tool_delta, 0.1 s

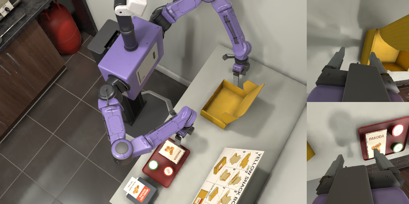R 45 1421 427, -7 99 -13, -57 -15 -81, 94. L 379 1442 763, 9 94 -32, -59 -21 -78, 78. Base. Camera 1531, -7 91 40, 100 8 0

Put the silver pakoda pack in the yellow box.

R486559533497498499500 L496497512500499500500
